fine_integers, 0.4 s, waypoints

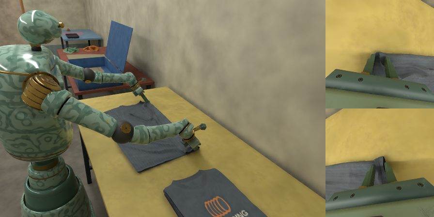R 707 -307 32, 53 27 -81, 14 -96 -23, 28. L 705 311 29, 52 -28 -81, -15 -96 23, 28. Base. Camera 107 -1069 726, 42 79 -45, 89 -45 4
70734,-30658,3169,-27576,-1067,-8180,2795,70500,31069,2862,27555,-1185,8033,2811,0,0,0

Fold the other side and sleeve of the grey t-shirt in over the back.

70651,-32327,3688,-27580,-1102,-8254,4995,70464,32698,3338,27492,-1183,8128,5011,8,-4,0
